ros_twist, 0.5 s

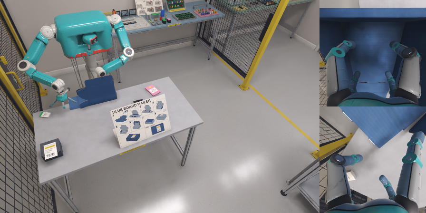R 441 -332 926, 0 -8 -100, 100 -6 1, 55, tips 0 -37 118, 94 0 111, 0 31 112, -96 0 108. L 386 12 905, -1 1 -100, 75 67 -1, 99, tips 0 56 123, 56 0 123, 0 -56 123, -57 0 123. Base. Camera 1775 -200 2185, -59 33 -74, 44 90 5

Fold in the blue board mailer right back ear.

right_twist: {linear: {x: 0.074, y: 0.036, z: -0.073}, angular: {x: 0.00, y: 0.00, z: 0.00}}
right_gripper: {position: 0.047}
right_thumb: {thumb_x: 0.000, thumb_y: 0.006, thumb_z: -0.005}
right_index: {index_x: -0.002, index_y: 0.000, index_z: 0.001}
right_middle: {middle_x: 0.000, middle_y: -0.003, middle_z: -0.002}
right_ring: {ring_x: 0.000, ring_y: 0.000, ring_z: 0.002}
left_twist: {linear: {x: 0.009, y: -0.001, z: -0.082}, angular: {x: 0.00, y: 0.00, z: 0.00}}
left_gripper: {position: 0.099}
left_thumb: {thumb_x: 0.000, thumb_y: 0.000, thumb_z: 0.000}
left_index: {index_x: 0.000, index_y: 0.000, index_z: 0.000}
left_middle: {middle_x: 0.000, middle_y: 0.000, middle_z: 0.000}
left_ring: {ring_x: 0.000, ring_y: 0.000, ring_z: 0.000}
cmd_vel: {linear: {x: 0.000, y: 0.000}, angular: {z: 0.000}}
